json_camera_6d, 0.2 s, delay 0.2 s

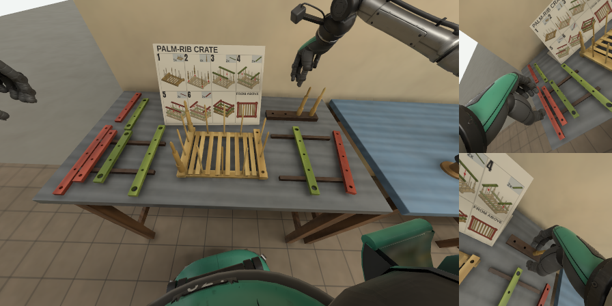R 238 -255 531, -4 72 70, 2 -70 72, 32, tips 15 23 125, 23 70 125, 6 70 125, -10 40 66, -21 39 59. L -431 -97 305, -3 61 79, -11 78 -61, 39, tips 15 -20 124, 21 -74 125, 4 -74 125, -12 -75 122, -27 -77 109. Base. Head -14 44. Camera 464, 3 -62 -78
{"right": {"position": [0.238, -0.255, 0.531], "rotation": [-0.999, -0.041, -0.011, 0.021, -0.696, 0.718], "gripper": 0.032, "thumb": [0.015, 0.023, 0.125], "index": [0.023, 0.070, 0.125], "middle": [0.006, 0.070, 0.125], "ring": [-0.010, 0.040, 0.066], "little": [-0.021, 0.039, 0.059]}, "left": {"position": [-0.431, -0.097, 0.305], "rotation": [0.993, 0.110, -0.045, -0.114, 0.784, -0.610], "gripper": 0.039, "thumb": [0.015, -0.020, 0.124], "index": [0.021, -0.074, 0.125], "middle": [0.004, -0.074, 0.125], "ring": [-0.012, -0.075, 0.122], "little": [-0.027, -0.077, 0.109]}, "base": [0.000, 0.000, 0.000], "head": [-0.237, 0.772]}

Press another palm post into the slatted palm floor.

{"right": {"position": [0.320, -0.298, 0.565], "rotation": [-0.999, -0.041, -0.009, 0.022, -0.700, 0.714], "gripper": 0.032, "thumb": [0.015, 0.023, 0.125], "index": [0.023, 0.070, 0.125], "middle": [0.006, 0.069, 0.125], "ring": [-0.010, 0.040, 0.066], "little": [-0.021, 0.039, 0.059]}, "left": {"position": [-0.431, -0.097, 0.305], "rotation": [0.993, 0.110, -0.045, -0.115, 0.784, -0.610], "gripper": 0.040, "thumb": [0.015, -0.019, 0.124], "index": [0.021, -0.074, 0.125], "middle": [0.004, -0.074, 0.126], "ring": [-0.012, -0.075, 0.122], "little": [-0.027, -0.078, 0.109]}, "base": [0.000, 0.000, 0.000], "head": [-0.236, 0.772]}
